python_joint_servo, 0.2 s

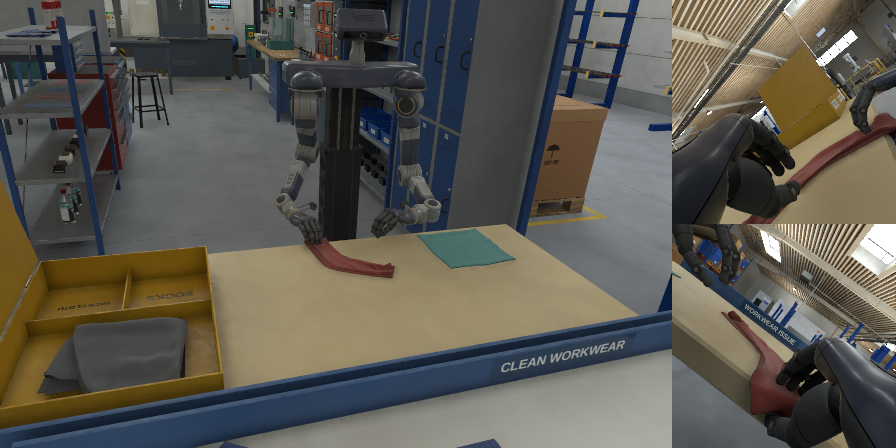R joints 15 -36 15 92 117 -50 -125, 332 -225 1, 66 17 -73, 71 18 68, 32, tips 16 24 124, 21 71 125, 4 72 125, -13 72 122, -28 74 109. L joints 54 7 -63 75 98 -68 -101, 422 -26 66, 19 -74 -65, -16 63 -76, 12, tips 15 -33 124, 21 -60 125, 4 -60 125, -13 -61 122, -28 -63 109. Torso joints 631. Base. Camera 1885 -646 809, -87 28 -41, 29 96 4
right.servo_j([0.265, -0.627, 0.265, 1.604, 2.038, -0.865, -2.175])
right.gripper.move(0.032)
right.move_thumb(0.016, 0.024, 0.124)
right.move_index(0.021, 0.071, 0.125)
right.move_middle(0.004, 0.072, 0.125)
right.move_ring(-0.013, 0.072, 0.122)
right.move_little(-0.028, 0.074, 0.109)
left.servo_j([0.937, 0.130, -1.100, 1.317, 1.705, -1.179, -1.755])
left.gripper.move(0.012)
left.move_thumb(0.015, -0.033, 0.124)
left.move_index(0.021, -0.060, 0.125)
left.move_middle(0.004, -0.060, 0.125)
left.move_ring(-0.013, -0.061, 0.122)
left.move_little(-0.028, -0.063, 0.109)
torso.move(0.631)
base.move(0.000, 0.000, 0.000)

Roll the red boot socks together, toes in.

right.servo_j([0.235, -0.654, 0.259, 1.668, 1.970, -0.777, -2.096])
right.gripper.move(0.039)
right.move_thumb(0.015, 0.018, 0.125)
right.move_index(0.021, 0.073, 0.126)
right.move_middle(0.004, 0.073, 0.126)
right.move_ring(-0.013, 0.073, 0.122)
right.move_little(-0.028, 0.076, 0.109)
left.servo_j([0.938, 0.130, -1.100, 1.317, 1.704, -1.179, -1.755])
left.move_ring(-0.013, -0.060, 0.122)
left.move_little(-0.027, -0.063, 0.109)
